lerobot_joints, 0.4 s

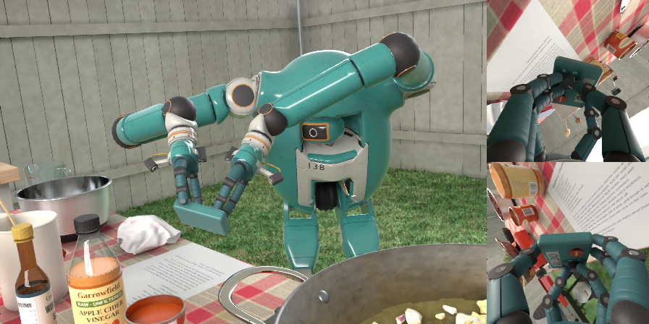R joints 42 81 -5 122 -120 68 46, 565 -329 128, 67 11 -74, -74 1 -67, 74, tips 0 -49 145, 12 42 147, -12 42 147. L joints 135 13 -102 80 -127 44 124, 558 -271 121, 60 -49 -64, 78 17 60, 14, tips 0 17 145, 12 -16 147, -12 -13 146. Torso joints 370. Camera 1466 -148 401, -98 -7 -20, -6 99 -9
{"right_j1.pos": 42.5, "right_j2.pos": 80.8, "right_j3.pos": -5.3, "right_j4.pos": 122.3, "right_j5.pos": -120.0, "right_j6.pos": 67.8, "right_j7.pos": 45.7, "right_grip.pos": 59, "right_thumb_x.pos": 0.0, "right_thumb_y.pos": -48.9, "right_thumb_z.pos": 145.2, "right_index_x.pos": 11.5, "right_index_y.pos": 42.0, "right_index_z.pos": 146.5, "right_middle_x.pos": -11.5, "right_middle_y.pos": 42.1, "right_middle_z.pos": 146.7, "left_j1.pos": 134.7, "left_j2.pos": 13.2, "left_j3.pos": -101.5, "left_j4.pos": 80.4, "left_j5.pos": -127.1, "left_j6.pos": 43.9, "left_j7.pos": 123.7, "left_grip.pos": 11, "left_thumb_x.pos": 0.0, "left_thumb_y.pos": 16.9, "left_thumb_z.pos": 145.2, "left_index_x.pos": 11.5, "left_index_y.pos": -16.1, "left_index_z.pos": 146.9, "left_middle_x.pos": -11.5, "left_middle_y.pos": -13.1, "left_middle_z.pos": 146.4, "t1.pos": 370.4}

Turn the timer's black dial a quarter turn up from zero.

{"right_j1.pos": 42.4, "right_j2.pos": 81.1, "right_j3.pos": -5.0, "right_j4.pos": 122.4, "right_j5.pos": -119.6, "right_j6.pos": 67.8, "right_j7.pos": 45.6, "right_grip.pos": 47, "right_thumb_x.pos": 0.0, "right_thumb_y.pos": -20.1, "right_thumb_z.pos": 141.2, "right_index_x.pos": 11.5, "right_index_y.pos": 19.5, "right_index_z.pos": 143.4, "right_middle_x.pos": -11.5, "right_middle_y.pos": 19.6, "right_middle_z.pos": 143.4, "left_j1.pos": 141.3, "left_j2.pos": 11.9, "left_j3.pos": -108.8, "left_j4.pos": 78.1, "left_j5.pos": -114.2, "left_j6.pos": 35.8, "left_j7.pos": 92.1, "left_grip.pos": 0, "left_thumb_x.pos": 0.0, "left_thumb_y.pos": 5.9, "left_thumb_z.pos": 141.2, "left_index_x.pos": 11.5, "left_index_y.pos": -6.1, "left_index_z.pos": 142.9, "left_middle_x.pos": -11.5, "left_middle_y.pos": -5.2, "left_middle_z.pos": 143.4, "t1.pos": 369.2}
